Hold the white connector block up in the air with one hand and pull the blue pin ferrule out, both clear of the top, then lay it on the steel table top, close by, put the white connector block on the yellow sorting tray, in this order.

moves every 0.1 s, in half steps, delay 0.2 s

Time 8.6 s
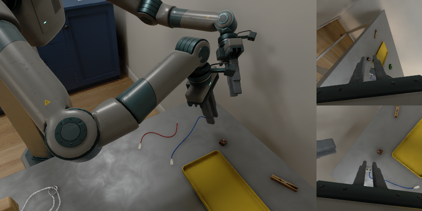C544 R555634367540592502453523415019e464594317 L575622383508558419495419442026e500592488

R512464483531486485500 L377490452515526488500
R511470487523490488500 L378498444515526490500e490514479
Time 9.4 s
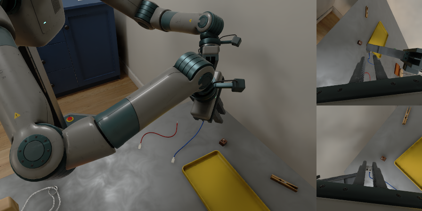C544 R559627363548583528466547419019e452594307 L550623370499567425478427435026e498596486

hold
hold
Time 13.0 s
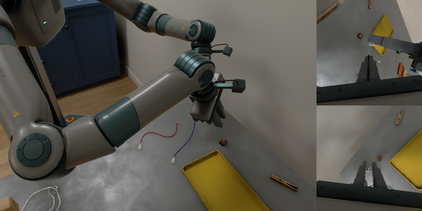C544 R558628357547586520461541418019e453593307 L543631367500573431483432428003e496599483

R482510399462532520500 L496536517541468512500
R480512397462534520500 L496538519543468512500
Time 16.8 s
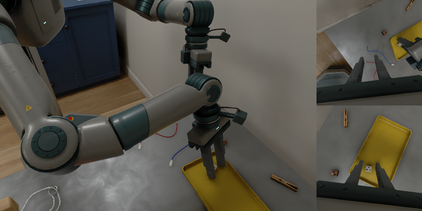C544 R552647327528592473430500428042e457592310 L539626379506595469517469407035e500583475

R498388502
R496390502
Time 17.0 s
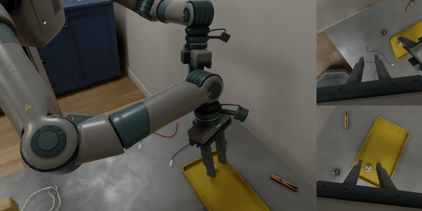C544 R552643327528592473430500428048e457591309 L539626379506595469517469407035e500583475

R496406502
R496440502
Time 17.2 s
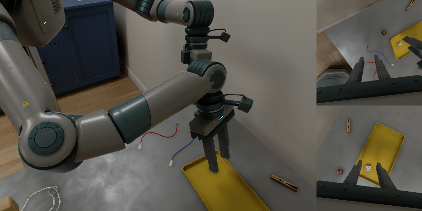C544 R552635327528592473430500428048e458588309 L539626379506595469517469407035e500583475

R498466502500500500503
R498484502 L498498502
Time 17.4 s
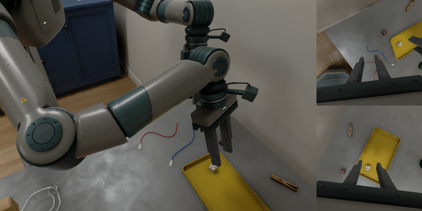C544 R552628327528592473430500428048e459585308 L539626379506595469517469407035e500583475

hold
hold
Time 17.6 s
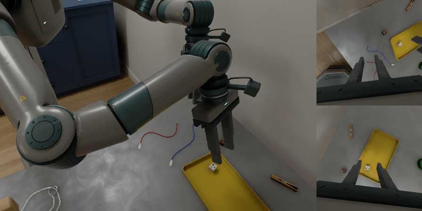C544 R552626327528592473430500428051e459583308 L539626379506595469517469407035e500583475

hold
hold
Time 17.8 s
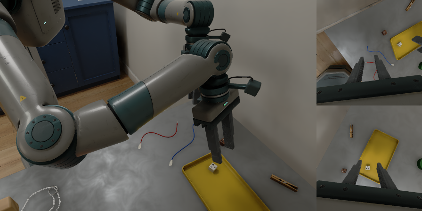C544 R552625327528592473430500428051e460583308 L539626379506595469517469407035e500583475

hold
hold
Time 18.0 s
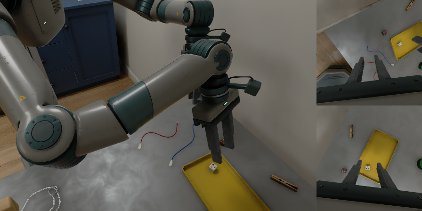C544 R552625327528592473430500428051e460583308 L539626379506595469517469407035e500583475

hold
hold
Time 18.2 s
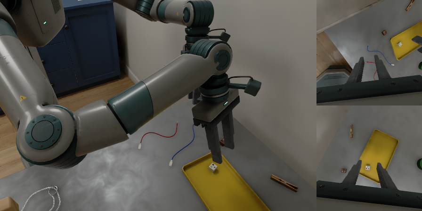C544 R552625327528592473430500428051e460583308 L539626379506595469517469407035e500583475

hold
hold
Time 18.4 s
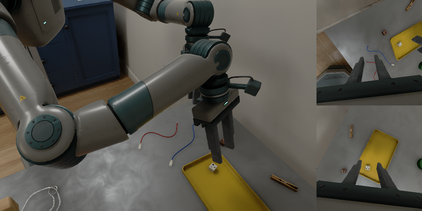C544 R552625327528592473430500428051e460583308 L539626379506595469517469407035e500583475

done
